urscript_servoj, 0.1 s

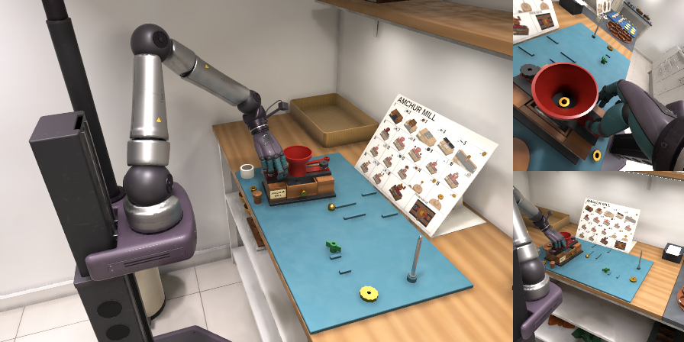R joints -69 34 -40 105 -17 60 130, 448 148 110, 14 1 -99, 9 -100 0, 38, tips 20 18 125, 24 70 126, 6 70 125, -10 41 66, -21 40 59. Torso joints 687. Base. Camera 113 -862 748, 22 83 -51, 96 -28 -5
servoj([-1.1995, 0.5901, -0.7008, 1.8359, -0.3026, 1.0501, 2.2643])
rq_move(155)
set_thumb([0.020, 0.018, 0.125])
set_index([0.024, 0.070, 0.126])
set_middle([0.006, 0.070, 0.125])
set_ring([-0.010, 0.041, 0.066])
set_little([-0.021, 0.040, 0.059])
set_torso([0.687])
set_base([0.000, 0.000, 0.0000])

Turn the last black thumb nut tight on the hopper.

servoj([-1.2167, 0.5511, -0.7227, 1.9030, -0.3289, 1.0222, 2.2750])
rq_move(176)
set_thumb([0.019, 0.025, 0.124])
set_little([-0.022, 0.040, 0.058])
